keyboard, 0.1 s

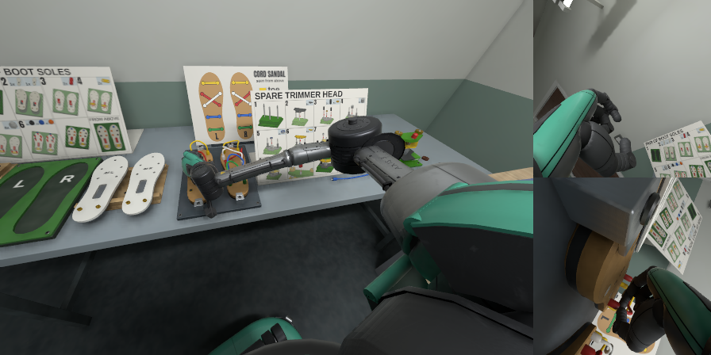R -183 402 478, 19 34 92, -98 12 16, 0, tips 18 38 107, 19 52 108, 6 45 62, -10 43 56, -22 42 51. L -414 -130 164, -38 66 65, 33 75 -57, 15, tips 17 -25 107, 17 -68 108, 7 -43 75, -10 -40 66, -21 -39 60. Base. Head -30 38. Camera 455, 4 70 72, 100 -6 0

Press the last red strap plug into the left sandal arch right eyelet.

R> thumb -1 -10 4 index -2 11 4 middle 0 -1 3 ring 0 -1 3 little 0 -1 3
